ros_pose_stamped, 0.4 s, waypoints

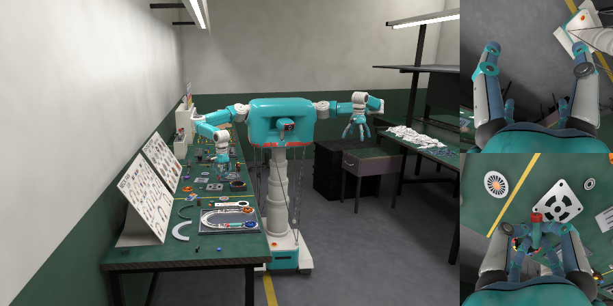R 479 -402 901, 0 -1 -100, -100 9 0, 20, tips 0 -16 122, 18 0 123, 0 17 123, -18 0 123. L 394 359 1071, 0 0 -100, 0 -100 0, 126, tips 0 73 123, 73 0 123, 0 -73 123, -73 0 123. Base. Camera 2071 -408 1516, -95 3 -30, 4 100 -2
right_pose: {position: {x: 0.4794, y: -0.4024, z: 0.9011}, orientation: {x: 0.674, y: -0.739, z: 0.003, w: 0.001}}
right_gripper: {position: 0.0203}
right_thumb: {thumb_x: 0.0000, thumb_y: -0.0163, thumb_z: 0.1217}
right_index: {index_x: 0.0180, index_y: 0.0000, index_z: 0.1226}
right_middle: {middle_x: 0.0000, middle_y: 0.0174, middle_z: 0.1232}
right_ring: {ring_x: -0.0184, ring_y: 0.0000, ring_z: 0.1230}
left_pose: {position: {x: 0.3939, y: 0.3594, z: 1.0715}, orientation: {x: -1.000, y: -0.001, z: 0.001, w: 0.000}}
left_gripper: {position: 0.1261}
left_thumb: {thumb_x: 0.0000, thumb_y: 0.0727, thumb_z: 0.1231}
left_index: {index_x: 0.0728, index_y: 0.0000, index_z: 0.1231}
left_middle: {middle_x: 0.0000, middle_y: -0.0728, middle_z: 0.1231}
left_ring: {ring_x: -0.0728, ring_y: 0.0000, ring_z: 0.1231}
base: {forward: 0.0000, left: 0.0000, turn_left: 0.000}

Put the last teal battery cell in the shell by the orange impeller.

right_pose: {position: {x: 0.5216, y: -0.3735, z: 0.9018}, orientation: {x: 0.463, y: -0.886, z: 0.002, w: -0.001}}
right_gripper: {position: 0.0055}
right_thumb: {thumb_x: 0.0000, thumb_y: -0.0095, thumb_z: 0.1182}
right_index: {index_x: 0.0061, index_y: 0.0010, index_z: 0.1167}
right_middle: {middle_x: -0.0010, middle_y: 0.0034, middle_z: 0.1163}
right_ring: {ring_x: -0.0044, ring_y: 0.0010, ring_z: 0.1161}
left_pose: {position: {x: 0.3940, y: 0.3595, z: 1.0714}, orientation: {x: -1.000, y: -0.001, z: 0.001, w: 0.000}}
base: {forward: -0.0003, left: 0.0000, turn_left: 0.000}
